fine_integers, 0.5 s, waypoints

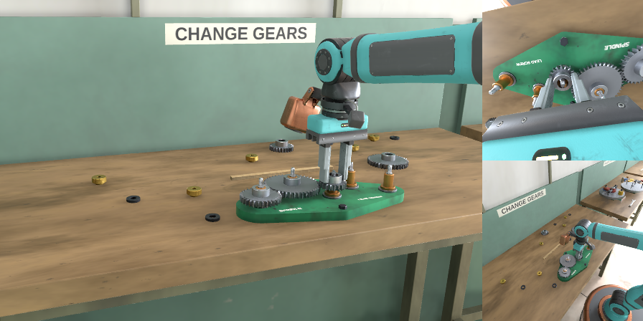R 427 -12 64, 0 0 -100, 10 100 0, 33. Base. Camera -344 660 408, 82 -49 -30, -51 -86 2
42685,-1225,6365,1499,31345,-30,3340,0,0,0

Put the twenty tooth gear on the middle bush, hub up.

42663,-1209,5164,1291,31380,-72,2340,-47,-31,0
